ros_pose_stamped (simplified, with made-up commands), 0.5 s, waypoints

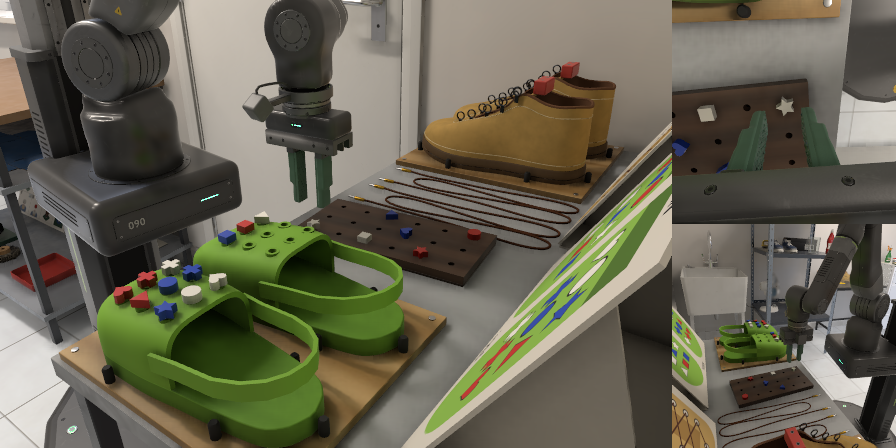R 389 96 58, 0 0 -100, -98 -21 0, 29. Camera 926 -365 365, -65 61 -45, 70 72 -4
pose: {position: {x: 0.3889, y: 0.0960, z: 0.0576}, orientation: {x: 0.778, y: -0.629, z: 0.001, w: 0.002}}
gripper: {position: 0.0289}

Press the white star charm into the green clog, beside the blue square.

pose: {position: {x: 0.3878, y: 0.0986, z: 0.0448}, orientation: {x: 0.780, y: -0.625, z: -0.002, w: -0.001}}
